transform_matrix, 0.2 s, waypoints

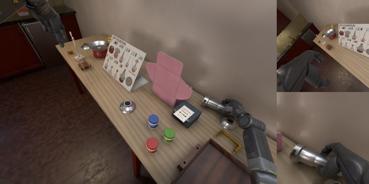R 644 -391 54, 50 25 -83, 84 -39 39, 40, tips 14 19 124, 24 73 125, 7 74 125, -10 41 57, -21 41 52. L 535 443 442, 0 2 -100, -84 -54 -1, 70, tips 15 -4 124, 24 -89 126, 6 -89 126, -10 -40 66, -21 -39 60. Base. Head 11 45. Camera 73 16 661, 70 14 -70, 20 -98 0
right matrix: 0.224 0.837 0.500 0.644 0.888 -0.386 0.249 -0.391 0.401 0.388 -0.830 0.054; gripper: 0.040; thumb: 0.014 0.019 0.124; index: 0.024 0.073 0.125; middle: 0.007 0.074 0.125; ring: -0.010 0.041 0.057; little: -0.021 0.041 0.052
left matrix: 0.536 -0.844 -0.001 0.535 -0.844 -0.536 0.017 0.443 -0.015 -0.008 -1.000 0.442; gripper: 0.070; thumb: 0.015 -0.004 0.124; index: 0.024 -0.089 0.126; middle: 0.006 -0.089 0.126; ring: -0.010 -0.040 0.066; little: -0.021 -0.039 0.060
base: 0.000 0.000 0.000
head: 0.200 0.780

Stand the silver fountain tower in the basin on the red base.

right matrix: 0.215 0.839 0.500 0.640 0.897 -0.372 0.238 -0.387 0.386 0.397 -0.833 0.093; gripper: 0.025; thumb: 0.017 0.047 0.117; index: 0.022 0.059 0.122; middle: 0.006 0.060 0.121; ring: -0.011 0.042 0.056; little: -0.021 0.042 0.051
left matrix: 0.536 -0.844 0.000 0.534 -0.844 -0.536 0.019 0.443 -0.016 -0.010 -1.000 0.443; thumb: 0.015 -0.003 0.125; index: 0.024 -0.090 0.125
